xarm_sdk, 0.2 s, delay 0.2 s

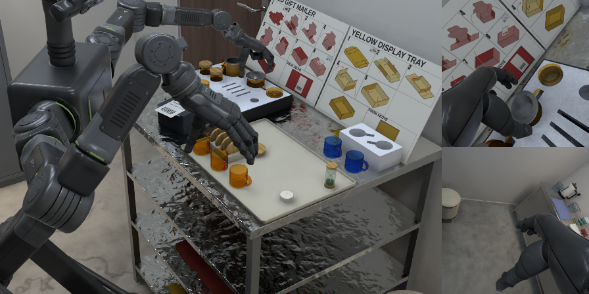R 428 -356 415, 0 0 -100, 100 0 0, 96, tips 15 -12 123, 21 106 124, 4 106 125, -13 107 122, -28 104 102. L 428 675 99, 13 -4 -99, -97 -23 -11, 80, tips 15 1 124, 24 -94 125, 6 -94 125, -10 -40 66, -22 -39 59. Base. Camera 550 -1325 1036, -10 84 -53, 99 12 0
right.set_servo_cartesian([428.2, -355.8, 415.2, 179.9, 0.3, 89.9])
right.set_gripper_position(850)
right.move_thumb(14.9, -12.0, 123.1)
right.move_index(21.1, 105.6, 124.2)
right.move_middle(3.9, 106.3, 125.3)
right.move_ring(-12.6, 106.7, 121.6)
right.move_little(-28.2, 104.4, 102.2)
left.set_servo_cartesian([427.7, 675.0, 98.6, -173.4, -3.7, -77.0])
left.set_gripper_position(712)
left.move_thumb(14.9, 1.1, 124.2)
left.move_index(24.1, -94.4, 125.4)
left.move_middle(6.2, -94.3, 125.2)
left.move_ring(-9.7, -40.4, 66.2)
left.move_little(-21.5, -39.3, 59.3)
base.move(0.0, 0.0, 0.0)

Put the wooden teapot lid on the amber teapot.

right.set_servo_cartesian([428.1, -355.6, 415.3, 180.0, 0.3, 89.9])
left.set_servo_cartesian([430.9, 624.1, 109.8, -174.3, -3.0, -77.0])
left.set_gripper_position(476)
left.move_thumb(14.9, -13.9, 124.3)
left.move_index(24.0, -80.0, 125.5)
left.move_middle(6.2, -79.6, 125.2)
left.move_ring(-9.7, -40.4, 66.3)
left.move_little(-20.9, -39.3, 58.9)
base.move(0.1, 0.0, 0.0)
